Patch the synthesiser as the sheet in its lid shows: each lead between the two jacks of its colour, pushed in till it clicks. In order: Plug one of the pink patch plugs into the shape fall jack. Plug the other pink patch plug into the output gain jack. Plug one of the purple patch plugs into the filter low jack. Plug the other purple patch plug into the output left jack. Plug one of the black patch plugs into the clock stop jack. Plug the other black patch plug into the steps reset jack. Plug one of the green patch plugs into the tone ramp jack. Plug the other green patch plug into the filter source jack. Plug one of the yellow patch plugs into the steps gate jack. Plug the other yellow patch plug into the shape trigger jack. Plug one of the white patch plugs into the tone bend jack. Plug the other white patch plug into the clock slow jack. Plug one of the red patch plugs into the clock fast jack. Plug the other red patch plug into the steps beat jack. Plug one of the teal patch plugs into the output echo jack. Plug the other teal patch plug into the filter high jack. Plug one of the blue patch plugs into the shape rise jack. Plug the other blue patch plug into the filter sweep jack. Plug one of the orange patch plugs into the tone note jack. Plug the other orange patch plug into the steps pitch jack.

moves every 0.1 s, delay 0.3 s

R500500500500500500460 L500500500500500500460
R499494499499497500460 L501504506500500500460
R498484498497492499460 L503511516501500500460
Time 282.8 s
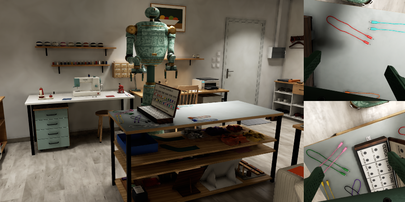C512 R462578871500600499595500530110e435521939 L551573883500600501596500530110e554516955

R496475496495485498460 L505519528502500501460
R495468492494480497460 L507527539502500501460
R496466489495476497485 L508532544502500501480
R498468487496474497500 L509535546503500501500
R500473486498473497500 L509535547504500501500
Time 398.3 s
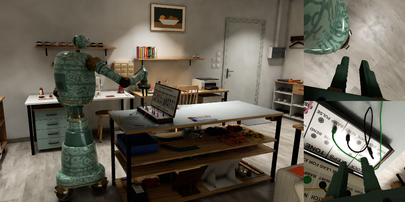C512 R483609827502599511405498531023e447567759 L288720860488598484420500560020e264606841

R463535498472502509500
R465541490472504509500e496502539
R470542487475505508500e494502536
R478535487481505506500
R485524489487503504500
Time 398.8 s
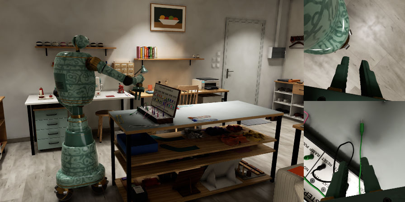C512 R462625829485590459405498531023e447567784 L288720860488598484420500560020e264606841

R492512494494501502500
hold
hold
hold
R498506493500504500500
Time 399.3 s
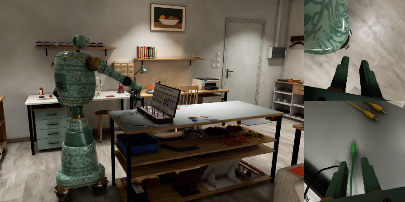C512 R455636825477578442407499536023e444570793 L288720860488598484420500560020e264606841

R495515484500508500500
R494523477500510500500
R493526475500511500500
R493526480501509500500
R494524487
R497518493500501500500
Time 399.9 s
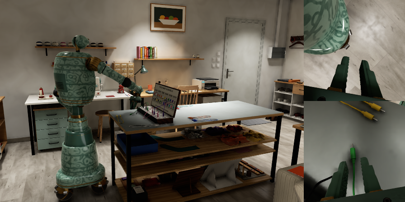C512 R454644818470578445412499547023e443574786 L288720860488598484420500560020e264606841

R498512497500500500477
R499506499
R497504500
R498502499
R498501499
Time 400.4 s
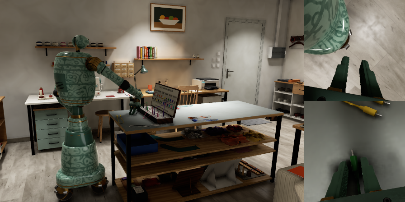C512 R452653812467578447414500552010e441577785 L288720860488598484420500560020e264606841

hold
hold
R500490502501500499500
R503477507503498498500
R510464518508494495500
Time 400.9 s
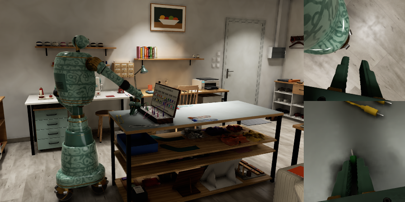C512 R452653812467578447414499552011e441577784 L288720860488598484420500560020e264606841

R516457530514490493500
R521455539519488492500
R524457543522486491500
R526460544524486491500
R529462542525488492500
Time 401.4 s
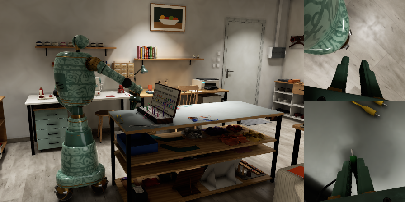C512 R457637822480589458409499542011e447568779 L288720860488598484420500560020e264606841

R532466534527494492500e501498488
R535469524528500492500
R538475511528506492500
R538480501526511492500
R537485492524516491500
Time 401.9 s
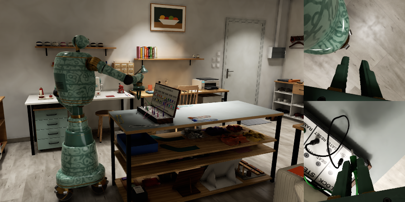C512 R473616844500600502403499524011e449565773 L288720860488598484420500560020e264606841

R536489486521519490500
R534493480519521489500
R532496476517523489500
R531498473514524489500
R529499471512525488500e489501474
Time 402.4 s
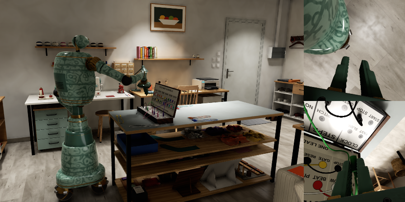C512 R493606842522588542412500548011e447563753 L288720860488598484420500560020e264606841

R527501469510526488500e487507480
R526503466508527488500e486513487
R524506462506528489500e485519493
R520510459503529491500
R516513455501530494500
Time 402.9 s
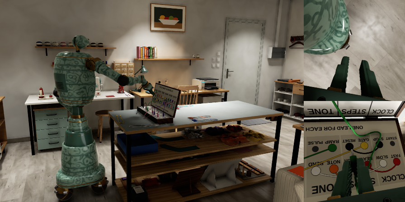C512 R509605827560569542443499582011e441564740 L288720860488598484420500560020e264606841

R512517451500530497500
R507523448499531500500
R503528447499531502500
R501535449499529503500
R501540455500526504500e492518515
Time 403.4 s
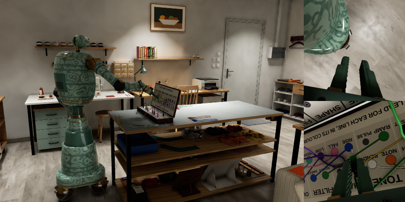C512 R519612803581559506494498600011e433577741 L288720860488598484420500560020e264606841

R500537470500517503500e496512514
R499529486499508502500e497508511
R497517495499503501500e499504507
R498506499
hold
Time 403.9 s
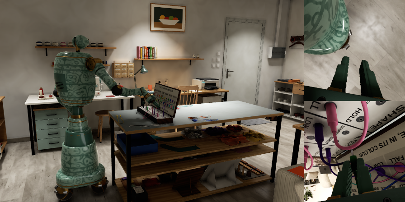C512 R521630781573562473536499593011e429585747 L288720860488598484420500560020e264606841

hold
R500501501
R500502501
R500502501
R500502501
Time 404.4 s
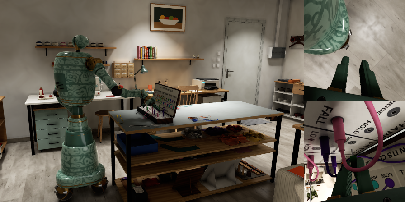C512 R521633781572563471537500593011e429585748 L288720860488598484420500560020e264606841

R500503501
R500504501
R500505501
R500505500
R500505500
